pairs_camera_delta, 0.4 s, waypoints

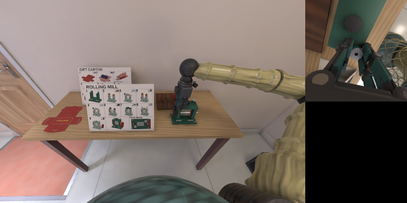R 170 22 622, 1 76 65, 11 64 -76, 23. Camera 1360, 0 -76 -65

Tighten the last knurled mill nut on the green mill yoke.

position x=+0 y=+1 z=+1 rotation rx=+0.0 ry=+1.4 rz=+0.6 grip=+12
